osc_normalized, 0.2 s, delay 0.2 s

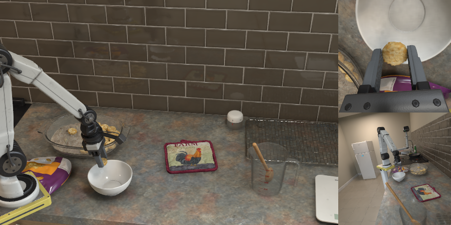R 395 -27 1028, 17 -6 -98, -71 -70 -9, 32. Camera -150 -1204 2045, 48 69 -55, 81 -59 -2

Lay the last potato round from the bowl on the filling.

[0.041, 0.251, 0.015, 0.046, -0.053, 0.037, 0.13]
